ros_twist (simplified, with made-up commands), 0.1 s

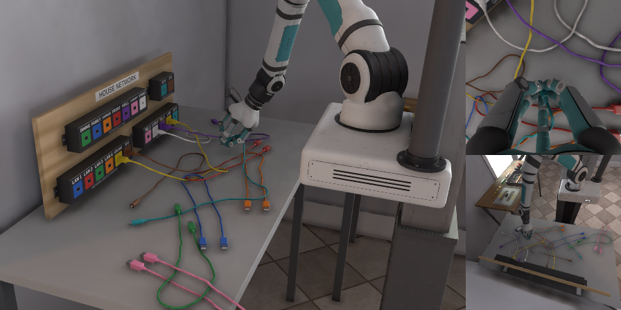R 510 -320 48, 52 9 -85, -84 -15 -53, 8, tips 0 -10 145, 10 -3 147, 8 10 146, -8 10 146, -11 -3 147. Base. Camera -9 1155 707, 29 -86 -41, -94 -33 3

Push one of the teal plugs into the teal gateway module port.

twist: {linear: {x: 0.091, y: -0.079, z: 0.139}, angular: {x: 0.05, y: -0.25, z: -0.09}}
gripper: {position: 0.010}
thumb: {thumb_x: 0.000, thumb_y: 0.000, thumb_z: 0.000}
index: {index_x: 0.000, index_y: 0.000, index_z: 0.000}
middle: {middle_x: 0.000, middle_y: 0.000, middle_z: 0.000}
ring: {ring_x: 0.000, ring_y: 0.000, ring_z: 0.000}
little: {little_x: 0.000, little_y: 0.000, little_z: 0.000}
cmd_vel: {linear: {x: 0.000, y: 0.000}, angular: {z: 0.00}}
